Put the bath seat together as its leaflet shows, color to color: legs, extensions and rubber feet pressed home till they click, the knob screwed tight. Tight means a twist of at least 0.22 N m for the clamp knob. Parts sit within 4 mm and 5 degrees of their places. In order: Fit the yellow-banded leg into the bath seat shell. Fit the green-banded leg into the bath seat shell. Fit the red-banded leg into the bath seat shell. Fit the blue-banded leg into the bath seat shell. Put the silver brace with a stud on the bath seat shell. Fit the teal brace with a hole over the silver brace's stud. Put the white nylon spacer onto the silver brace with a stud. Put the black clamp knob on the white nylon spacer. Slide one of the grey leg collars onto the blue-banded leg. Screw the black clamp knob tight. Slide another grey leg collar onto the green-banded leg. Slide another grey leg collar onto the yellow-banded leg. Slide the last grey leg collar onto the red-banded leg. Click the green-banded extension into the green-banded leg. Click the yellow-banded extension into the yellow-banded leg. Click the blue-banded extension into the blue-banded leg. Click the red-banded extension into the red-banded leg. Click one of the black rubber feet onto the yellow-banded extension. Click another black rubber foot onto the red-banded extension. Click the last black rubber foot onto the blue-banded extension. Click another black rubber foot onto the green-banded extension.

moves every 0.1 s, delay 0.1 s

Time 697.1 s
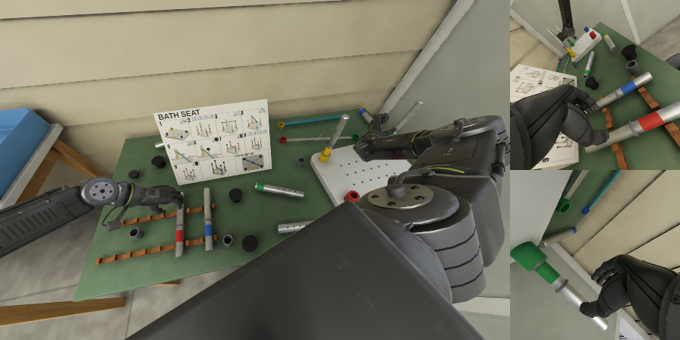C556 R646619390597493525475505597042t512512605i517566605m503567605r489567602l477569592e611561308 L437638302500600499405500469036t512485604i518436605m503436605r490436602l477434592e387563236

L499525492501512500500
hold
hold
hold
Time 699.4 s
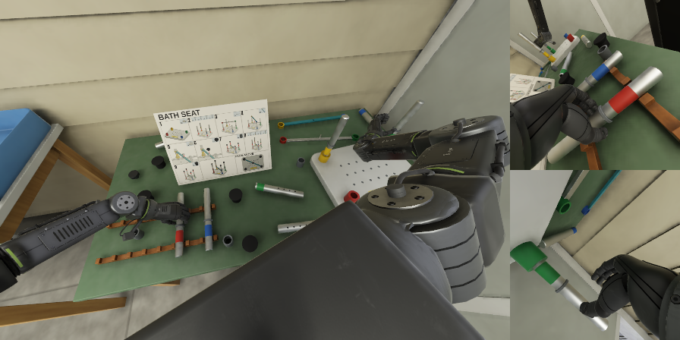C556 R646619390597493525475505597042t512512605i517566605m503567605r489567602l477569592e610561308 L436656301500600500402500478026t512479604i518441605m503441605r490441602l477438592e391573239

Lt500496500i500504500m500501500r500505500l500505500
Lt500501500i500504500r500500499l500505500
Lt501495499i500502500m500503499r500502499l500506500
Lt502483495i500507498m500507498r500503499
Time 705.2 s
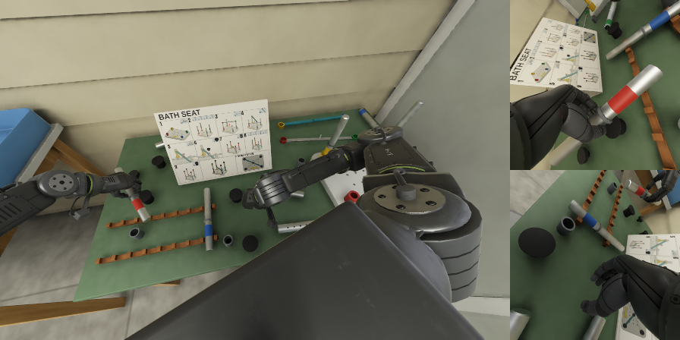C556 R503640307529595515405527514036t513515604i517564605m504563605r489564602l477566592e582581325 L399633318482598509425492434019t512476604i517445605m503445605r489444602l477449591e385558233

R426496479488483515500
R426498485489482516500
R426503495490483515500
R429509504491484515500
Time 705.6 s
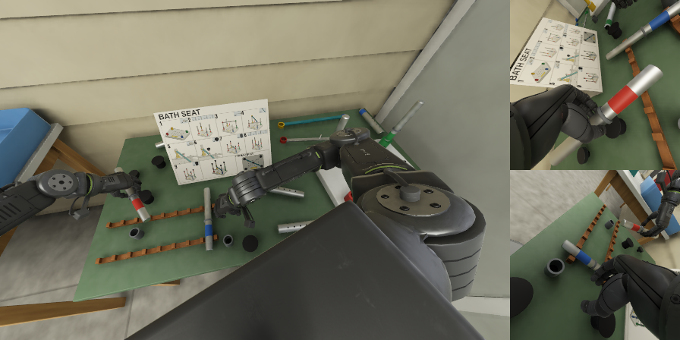C556 R480639301512599507401513493036t513515604i517564605m504563605r489564602l477566592e567586329 L399633318482598509425492434019t512476604i517445605m503445605r489444602l477449591e385558233

R440513512492488512500
R454513516495491510500
R472510513
R486506508499498504500
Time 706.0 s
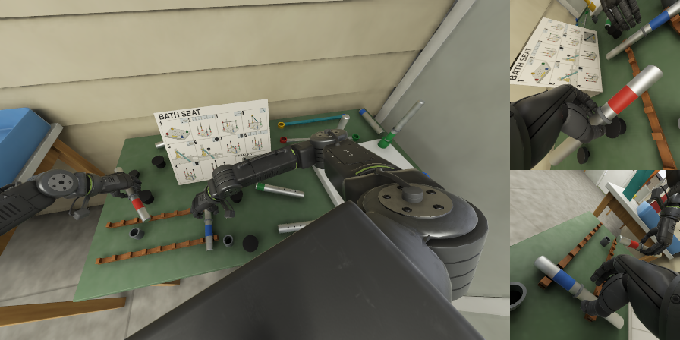C556 R463643304502600500402502481036t513515604i517564605m504563605r489564602l477566592e556588329 L399633318482598509425493434019t512476604i517445605m503445605r489444602l477449591e385558232

hold
hold
hold
hold
hold
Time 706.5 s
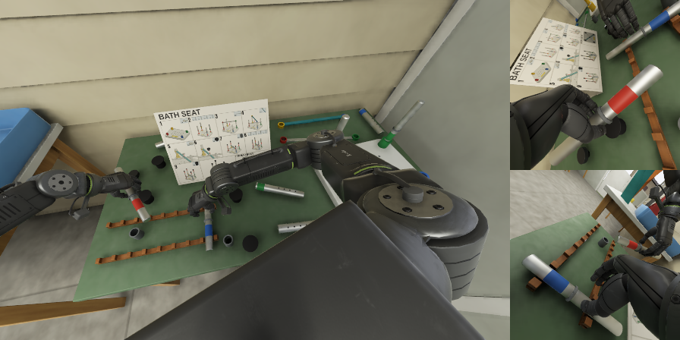C556 R462644306500600500402500481036t513515604i517564605m504563605r489564602l477566592e556588329 L399633318482598509425493434019t512476604i517445605m503445605r489444602l477449591e385558232

hold
R502500500 L502499500
hold
R502500500
R502500500
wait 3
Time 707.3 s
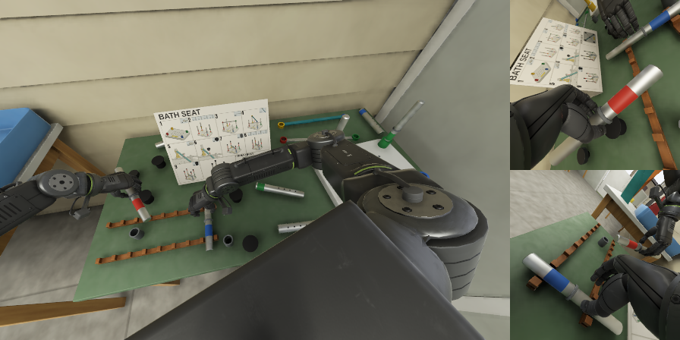C556 R462644306500600500402500481036t513515604i517564605m504563605r489564602l477566592e556588329 L399633318482598509425493434019t512476604i517445605m503445605r489444602l477449591e385558233

R501509500
R501518500
R501525499
R501527499500499500500
R500523499 Lt502472488l499501500
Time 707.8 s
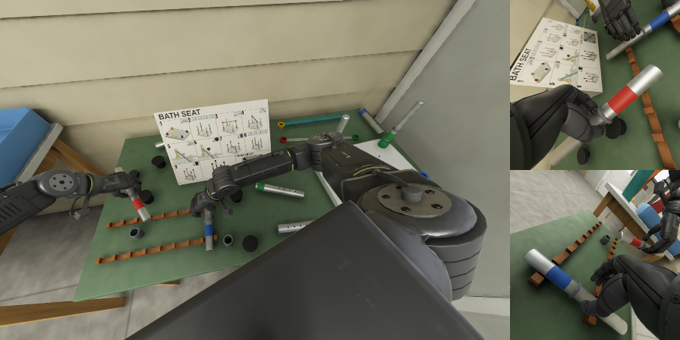C556 R462651306500600500402500481036t513515604i517564605m504563605r489564602l477566592e556590328 L399633318482598509425493434019t512476604i517445605m503445605r489444602l477449591e385558233

R501518499
R501511500500500500500
hold
hold
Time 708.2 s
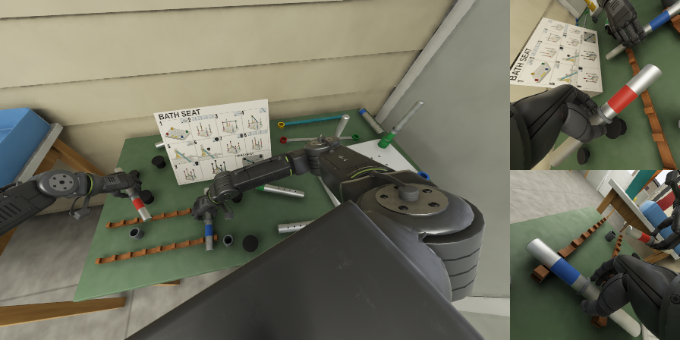C556 R462655306500600500402500480036t513515604i517564605m504563605r489564602l477566592e555592327 L399633318482598509425493434019t512476604i517445605m503445605r489444602l476450591e385558233

hold
Rt500502500i500497500m500497500r500497500l500498500
Rt500505500i500495500m500495500r500495500l500496500
Rm500495500r500495500l500496500
Ri500495500m500495500r500495500l500496500 Lr500503500l501500500
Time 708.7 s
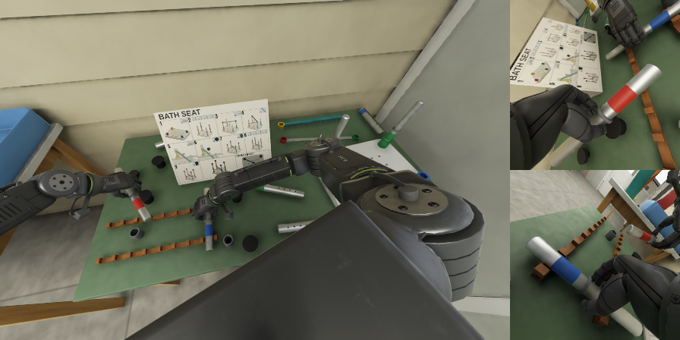C556 R462655306500600500402500480028t513519604i517559605m504559605r490560602l477562592e555592327 L399633318482598509425493434019t512476604i517445605m503445605r489444602l476450591e385558233

Rt500503500i500495500m500495500r500495500l500495500
Rt500503500i500495500m500495500r500495500
Rt500503500i500495500m500494500r500495500l500495500
Rt500501500i500499500m500499500r500494500l500494500 Lr500504499l500501500
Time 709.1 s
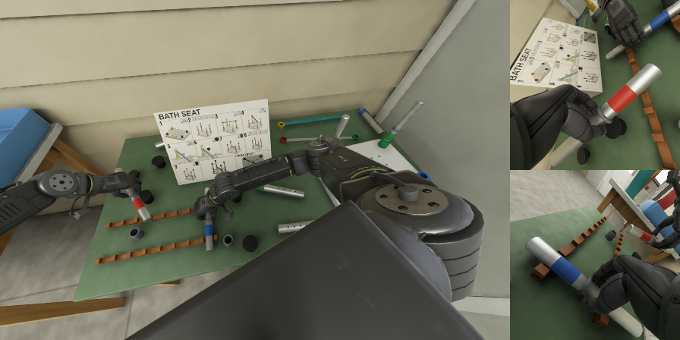C556 R462655306500600500402500480022t513520604i517555606m504555606r490555602l477558592e555592327 L399633318482598509425493434019t512476604i517445605m503445605r489444603l477449591e385558233

Rt501512497i500495498m500498498l500494500
Rt502524492i500490496m500495497r500497499
Rt503530489i500486495m500493497r500495498
R501496499
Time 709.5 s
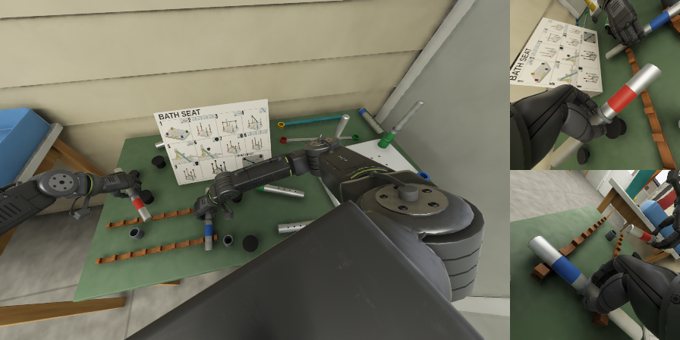C556 R462656306500600500402500480020t513522604i517554605m504554605r489553603l477552592e555592327 L399633318482598509425493434019t512476604i517445605m503445605r489445603l477450592e385558233

R501492499t502528489i499484494m500491497r501495498l500498500
R501487499e499492505
R501482500
R501474500
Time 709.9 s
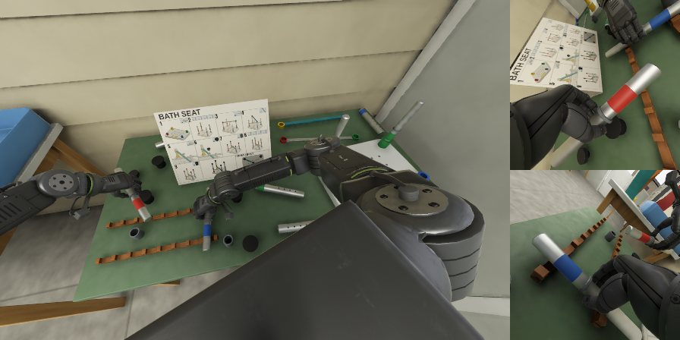C556 R462653306500600500402500480019t515523604i516555605m503553605r490552602l477550592e555591328 L399633318482598509425493434019t512476604i517445605m503445605r489445603l477450592e385558233

R501467500
R500464500
R500466499t499527489i501483494r500497499
R500475499 Lt500473489i500514496r501505499
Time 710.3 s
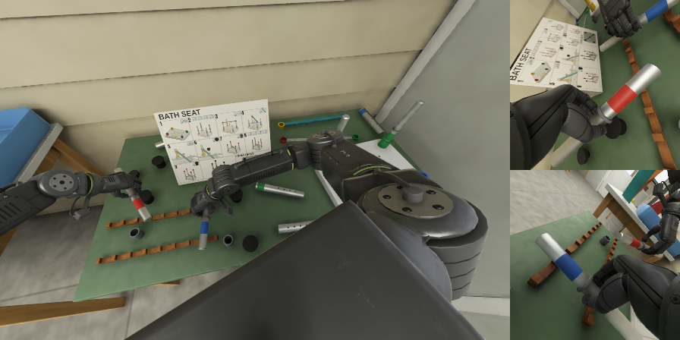C556 R462644306500600500402500480019t515523604i516555605m503553605r490552602l477549592e556587330 L399633318482598509425493434019t512476604i517445605m503445605r489445603l477450592e385558233

R501486499
hold
hold
hold
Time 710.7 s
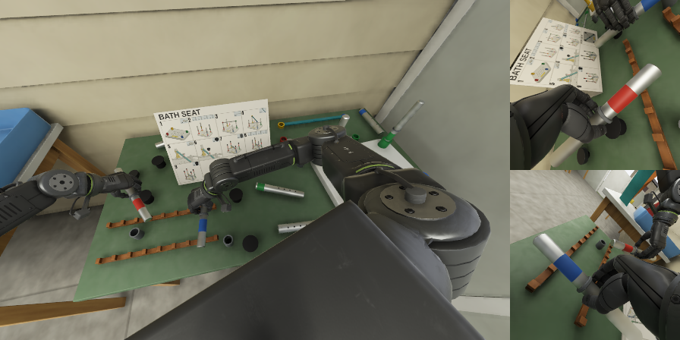C556 R462639306500600500402500480019t514523604i518554605m503553605r489552602l477549592e556585331 L399633318482598509425493434019t512476604i518445605m503445605r489445603l477450592e385558233

hold
R508488504
R516475508
R526460514
R532452516t498528489
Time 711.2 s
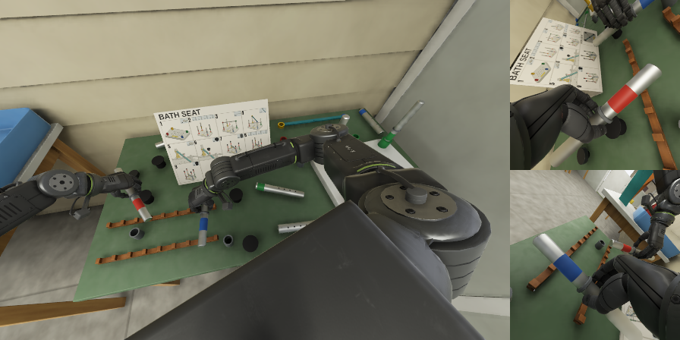C556 R465635307500600500402500480019t514523604i518554605m503553605r489552602l477549592e560582332 L399633318482598509425493434019t512476604i518445605m503445605r489445603l477450592e385558233

R532453517
R528459514
R519472509
hold
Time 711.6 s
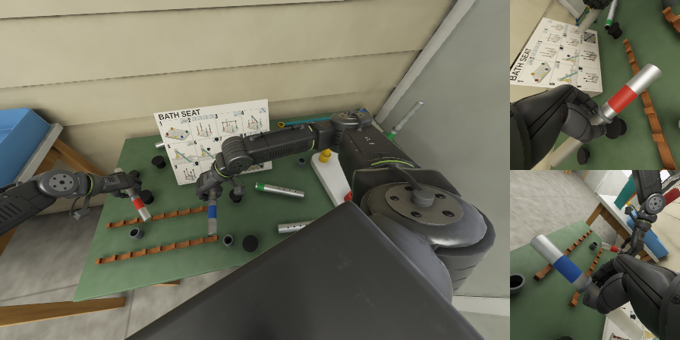C556 R474622312500600500402500480019t513522604i518554605m503554605r489553602l477549592e570573333 L399633318482598509425493434019t512476604i518445605m503445605r489445603l477450592e385558233

hold
Ll501501499
hold
hold
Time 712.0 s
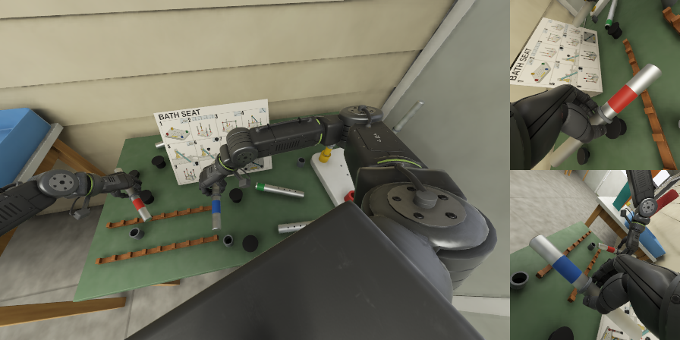C556 R475619313500600500402500480019t512522604i518554605m503554605r489553602l477549592e571572333 L399633318482598509425493434019t512476604i518445605m503445605r489445603l478451591e385558233

B499498499
B495494497
B489487493
B483480489
B477472486
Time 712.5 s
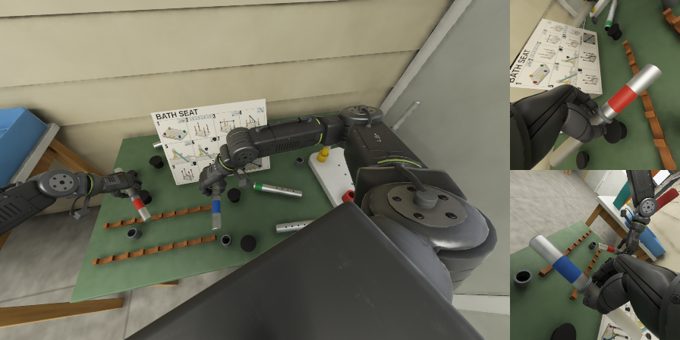C556 R476619313501600500402500480019t512522604i518554605m503554605r489553602l477549592e574572333 L400633318482598509425493434019t512476604i518445605m503445605r489445603l478451591e388558233

B472466482
B467461479
B463456476
B459452475
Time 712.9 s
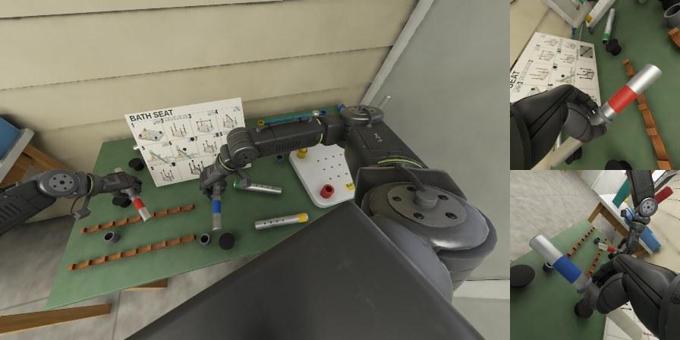C556 R476619313500600500402500480019t512522604i518554605m503554605r489553602l477549592e575572332 L400633318482598509425493434019t512476604i518445605m503445605r489445603l478451591e389558233

B456449473
B453446471
B452445470
B452444470
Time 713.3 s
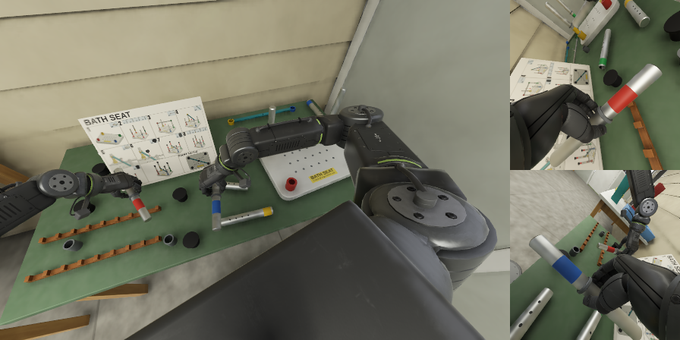C556 R475619313500600500402500480019t512522604i518554605m503554605r489553602l477549592e576572332 L399633318482598509425493434019t512476604i518445605m503445605r489445603l478451591e389558233

B453445470
B453446471
B455448472
Li499514495r500506498l499500500 B458451474
